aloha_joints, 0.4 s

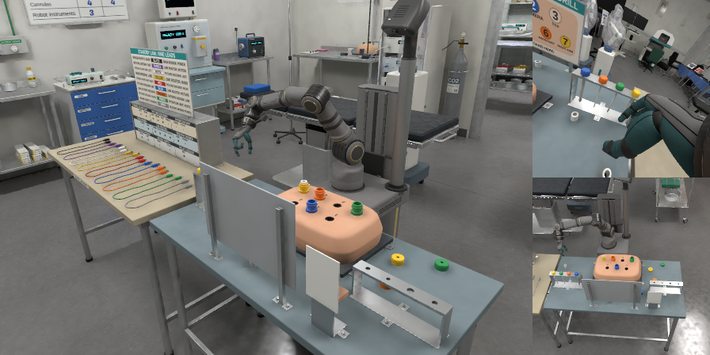R joints 13 30 -68 97 70 82 -75, 343 -322 200, 9 33 -94, 97 -26 0, 24, tips 13 14 104, 13 65 105, 5 36 62. Torso joints 471. Base. Camera 1280 896 757, -60 -69 -40, -74 67 -4
[0.223, 0.517, -1.189, 1.692, 1.223, 1.425, -1.305, 0.30, 0.013, 0.014, 0.104, 0.013, 0.065, 0.105, 0.005, 0.036, 0.062, 0.471, 0.000, 0.000, 0.000]

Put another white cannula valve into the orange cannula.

[0.221, 0.515, -1.191, 1.693, 1.221, 1.424, -1.304, 0.30, 0.013, 0.014, 0.104, 0.013, 0.065, 0.105, 0.006, 0.036, 0.062, 0.471, 0.006, -0.074, 0.000]
